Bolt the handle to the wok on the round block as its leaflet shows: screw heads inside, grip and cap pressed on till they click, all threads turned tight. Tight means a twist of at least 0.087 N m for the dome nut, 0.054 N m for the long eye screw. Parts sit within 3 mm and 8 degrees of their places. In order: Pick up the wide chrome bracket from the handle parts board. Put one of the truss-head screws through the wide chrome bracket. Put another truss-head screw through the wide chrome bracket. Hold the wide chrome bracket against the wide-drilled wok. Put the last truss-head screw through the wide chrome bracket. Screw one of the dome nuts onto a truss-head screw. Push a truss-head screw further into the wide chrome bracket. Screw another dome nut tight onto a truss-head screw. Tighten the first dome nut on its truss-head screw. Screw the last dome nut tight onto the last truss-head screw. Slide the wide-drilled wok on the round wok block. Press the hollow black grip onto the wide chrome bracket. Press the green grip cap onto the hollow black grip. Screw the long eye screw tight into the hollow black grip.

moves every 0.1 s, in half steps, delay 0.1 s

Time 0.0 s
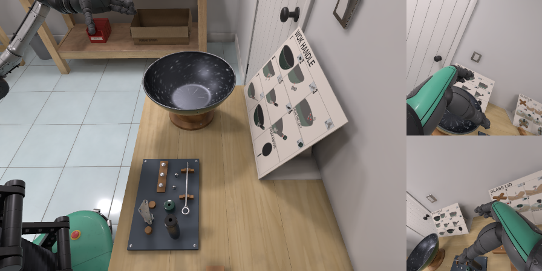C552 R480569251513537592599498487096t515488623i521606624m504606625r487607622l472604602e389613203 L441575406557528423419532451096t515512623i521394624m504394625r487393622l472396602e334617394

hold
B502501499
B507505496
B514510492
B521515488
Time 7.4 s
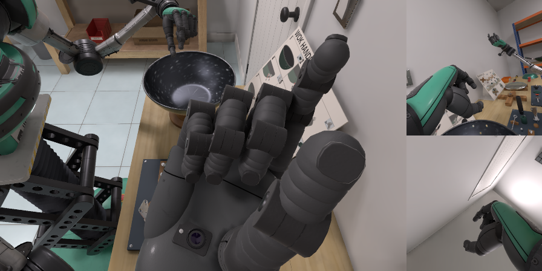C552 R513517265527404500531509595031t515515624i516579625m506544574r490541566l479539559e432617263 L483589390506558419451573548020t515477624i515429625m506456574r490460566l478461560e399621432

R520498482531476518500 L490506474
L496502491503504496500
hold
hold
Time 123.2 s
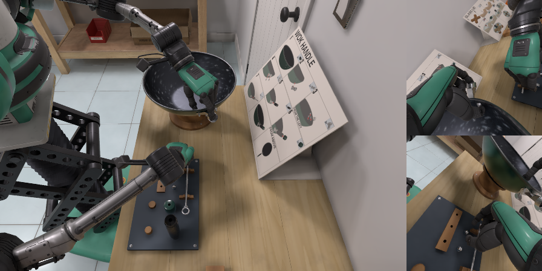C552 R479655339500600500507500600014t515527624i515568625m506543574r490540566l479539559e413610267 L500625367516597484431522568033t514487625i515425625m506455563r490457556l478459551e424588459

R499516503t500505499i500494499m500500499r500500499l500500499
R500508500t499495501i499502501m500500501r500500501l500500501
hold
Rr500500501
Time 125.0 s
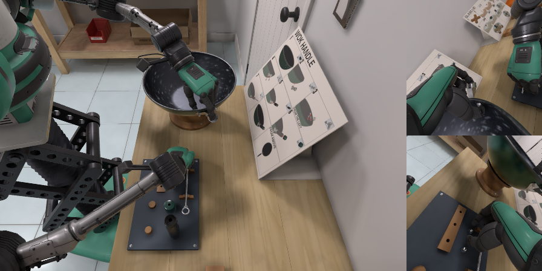C552 R479660340500600500507500600013t514527624i515567626m506543574r490540566l479539560e412611268 L500625367516597484431522568032t514487624i515425625m506455563r490457556l478459551e424588459

R499506498
R500506500
R500500500t501500500 L500500500
hold
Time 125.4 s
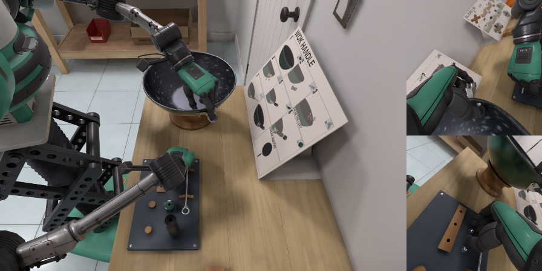C552 R479660340500600500507500600013t515527624i515566626m506543574r490540566l479539560e412611268 L500625367516597484431522568032t514487624i515424625m506455563r490457556l478459551e424588459

Ri500500499 Lt502480497
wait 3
Ri500500501
R499500498t500505500i500498501
R498498496500502500500i500497500
Ri500494500
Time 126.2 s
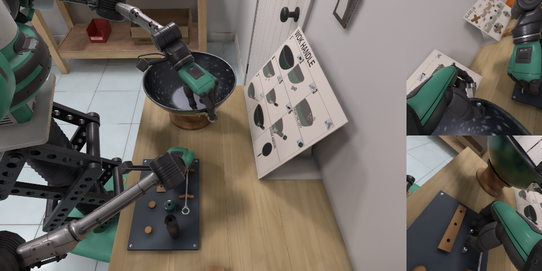C552 R479660340500600500507500600012t515528624i515566626m506543574r490540566l479539560e412611268 L500625367516597484431522569032t515487624i515424625m506455563r490457556l478459551e424588459

Rt500504500i500494500
Rt500504500i500495500
Rt500504500i501494500
Rt500504500i501494500
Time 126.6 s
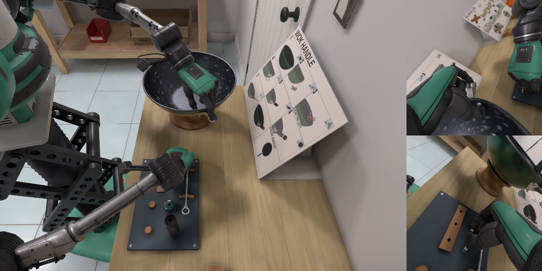C552 R479660339500600500507500600002t515534624i516559626m506543574r490540566l479539560e412611268 L500625367516597484431522569032t515487624i515424625m506455563r490457556l478459551e424588459

Rt499501499i500498499
Rt500505498i500495497m500500499r500500499l500500499
Rt501510496i501491496m500500497r500500497l501500497
Rt502512496i502490496
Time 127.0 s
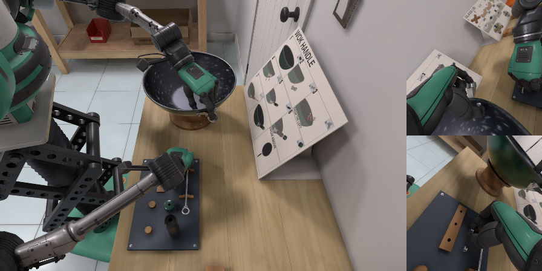C552 R478660339500600500507500600001t515535624i516557625m506543574r490540566l478539560e412611268 L500625367516597484431522569032t515487624i515424625m506455563r490457556l478459551e424588459

Rt501511497m500500497r500500497
Rt501510497m500500497r500500497l501500497
Rm500500497
Rt500506498i500494498m500500497r500500497
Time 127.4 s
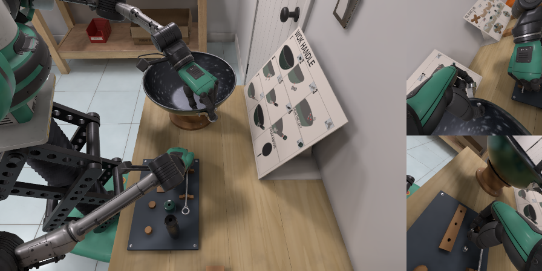C552 R479660339500600500507500600000t516536624i516557625m506544570r490540562l479539556e412611268 L500625367516597484431522569032t515487624i515424625m506455563r490457556l478459551e424588459

Rt500503499i500496499m500500497r500500497l500500498
Rm500500497r500501498l500501499
hold
Rm500501500r499502500l500501500
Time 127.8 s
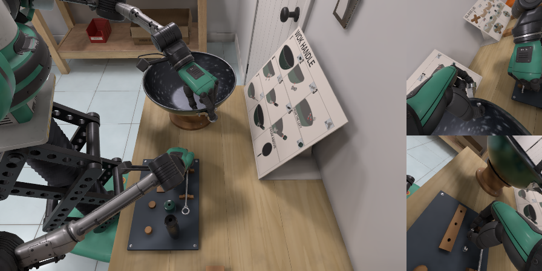C552 R478660339500600500507500600000t516535624i516557625m506544566r490540559l479540553e412611268 L500625367516597484431522569032t515487624i515424625m506455563r490457556l478459551e424588459

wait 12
Lt501480497
hold
hold
hold
hold
hold
hold
hold
hold
hold
R499492498
R499484498
R500474500498500501500
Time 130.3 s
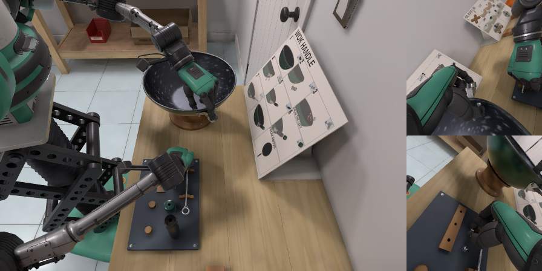C552 R478659339500600500507500600000t516536624i516557625m506545566r490542559l479541554e412611268 L500625367516597484431522569032t515487624i515424625m506455563r490457556l478459551e424588459

R503468501500502504500
R511468504498510514500
R516474506500516527500
R520480508499520534500
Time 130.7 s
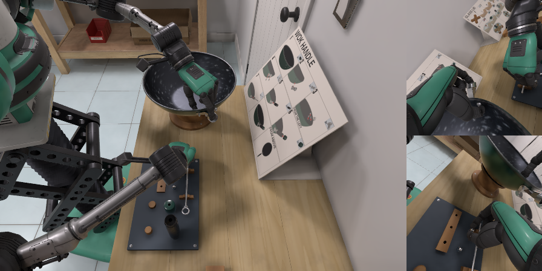C552 R480652340490600499513502599000t516536624i516557625m506545566r490542559l479541554e417610268 L500625367516597484431522568032t515487624i515424625m506455563r490457556l478459551e424588459

R518484509499522534500
R520484508499522534500
R520486508499520534500
R520486508499520534500
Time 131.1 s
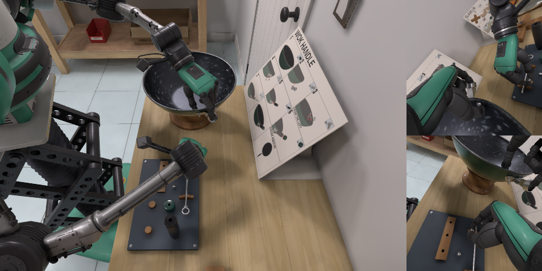C552 R483649342466594502527508596000t516536624i516557625m506545566r490542559l479541554e425611274 L500625367516597484431522568032t515487624i515424625m506455563r490457556l478459551e424588459

R518486509499522534500
R517486507499522534500
R519486507498520532500
R519486507498520532500
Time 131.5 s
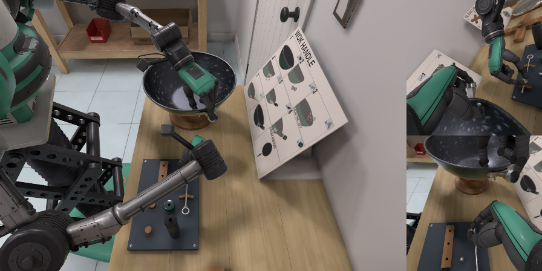C552 R486646344445583507538517591000t516536624i516557625m506545566r490542559l479541554e432611279 L500625367516597484431522569032t515487624i515424625m506455563r490457556l478459551e424588459

R519486507499522534500
R517488507499522534500
R516488506499520534500
R516488506498520532500
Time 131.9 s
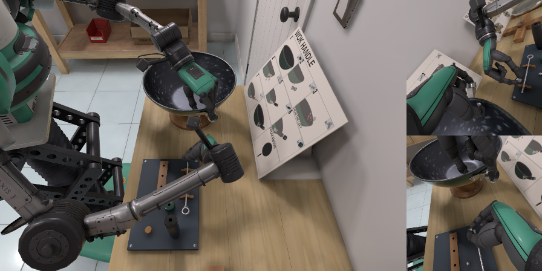C552 R489643345428568516546529584000t516536624i516557625m506545566r490542559l479541554e438611284 L500625367516597484431522569032t515487624i515424625m506455563r490457556l478459551e424588459

R516488506499522534500
R516488506499522534500
R516488506499520534500
R516488506498520532500
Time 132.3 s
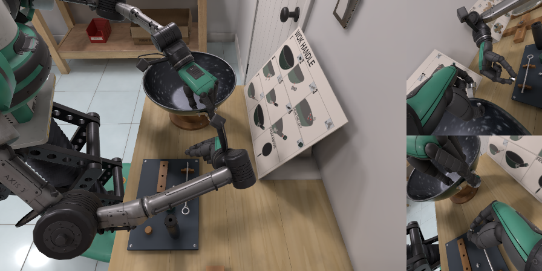C552 R492640347417549527550542576000t516536624i516557625m506545566r490542559l479541554e442611288 L500625367516597484431522569032t515487624i515424625m506455563r490457556l478459551e424588459

R516488506497522535500
R514488506499522534500
R513490505499520534500
R513490505499520534500
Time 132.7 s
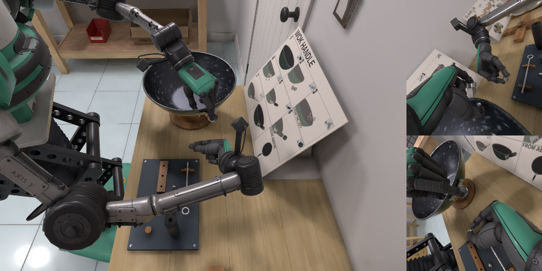C552 R494637349413531538549553569000t516536624i516557625m506545566r490542559l479541554e444610290 L500625367516597484431522569032t515487624i515424625m506455563r490457556l478459551e424588459

R513488505499522534500
R513488505499522534500
R512488506499520534500
R512488506499520534500
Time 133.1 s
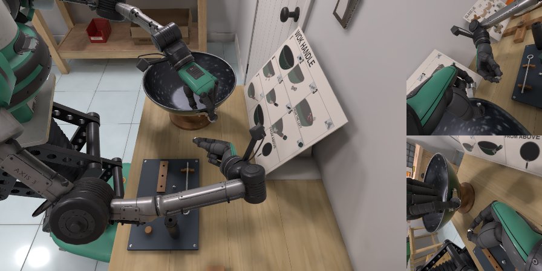C552 R497633350415508553543567560000t516536624i516557625m506545566r490542559l479541554e445610293 L500625367516597484431522569032t515487624i515424625m506455563r490457556l478459551e424588459

R512488506499520534500
R512488506499522534500
R512488506499522534500
R511488504499520534500
